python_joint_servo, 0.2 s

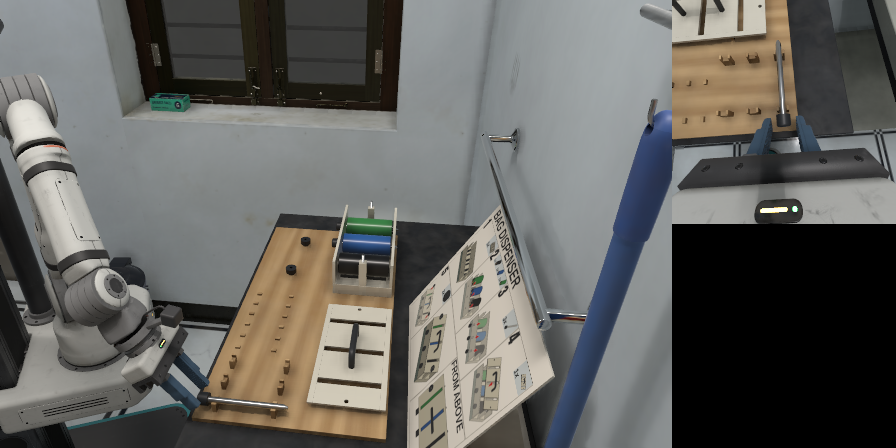R joints 71 -3 133 47 34 -83, 281 -358 877, 51 -23 -83, -40 -91 0, 34. Torso joints 302. Base. Camera 337 -988 1551, 24 82 -51, 96 -28 0
arm.servo_j([1.235, -0.049, 2.327, 0.822, 0.589, -1.456])
arm.gripper.move(0.034)
torso.move(0.302)
base.move(0.000, 0.000, 0.000)

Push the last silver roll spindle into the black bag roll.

arm.servo_j([1.228, -0.021, 2.340, 0.871, 0.558, -1.507])
